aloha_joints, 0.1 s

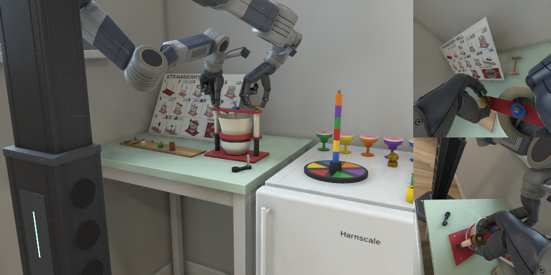R joints 9 73 -67 21 95 -101 -118, 571 -127 1039, 0 0 -100, -63 77 0, 28, tips 15 25 125, 24 69 126, 6 68 126, -10 41 66, -22 39 59. L joints -60 51 54 67 -68 -76 50, 573 28 1037, 0 0 -100, -77 -63 0, 28, tips 15 -25 125, 24 -68 126, 7 -68 126, -10 -40 66, -22 -39 59. Torso joints 752. Base. Camera -564 -655 1218, 82 53 -23, 53 -85 -3
[-1.041, 0.898, 0.950, 1.177, -1.192, -1.322, 0.874, 0.29, 0.015, -0.025, 0.125, 0.024, -0.068, 0.126, 0.007, -0.068, 0.126, -0.010, -0.040, 0.066, -0.022, -0.039, 0.059, 0.166, 1.280, -1.166, 0.372, 1.655, -1.754, -2.066, 0.29, 0.015, 0.025, 0.125, 0.024, 0.069, 0.126, 0.006, 0.068, 0.126, -0.010, 0.041, 0.066, -0.022, 0.039, 0.059, 0.752, 0.000, 0.000, 0.000]

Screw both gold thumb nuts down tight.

[-1.038, 0.901, 0.950, 1.172, -1.190, -1.321, 0.870, 0.29, 0.015, -0.025, 0.124, 0.024, -0.069, 0.126, 0.007, -0.068, 0.126, -0.010, -0.040, 0.066, -0.021, -0.039, 0.059, 0.164, 1.280, -1.167, 0.367, 1.653, -1.751, -2.065, 0.29, 0.015, 0.026, 0.124, 0.024, 0.069, 0.126, 0.006, 0.067, 0.125, -0.010, 0.040, 0.066, -0.021, 0.039, 0.059, 0.752, 0.000, 0.000, 0.000]
